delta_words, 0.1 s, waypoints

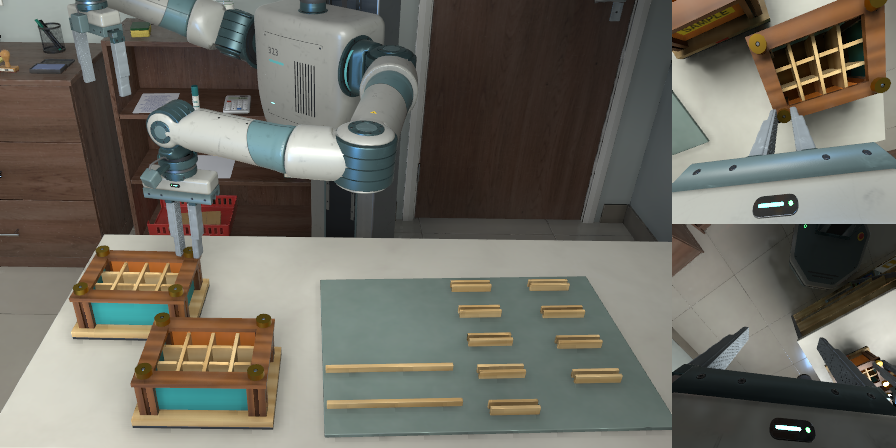R -511 491 1390, 0 100 0, 77 0 -64, 128. L -275 693 1026, 0 100 0, -98 0 19, 24. Base. Camera 801, 1 52 85, 100 -1 0

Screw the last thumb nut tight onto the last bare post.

R right 1 tipaway 0 L right 1 down 1 away 2 cw 34 close 24 B500500500
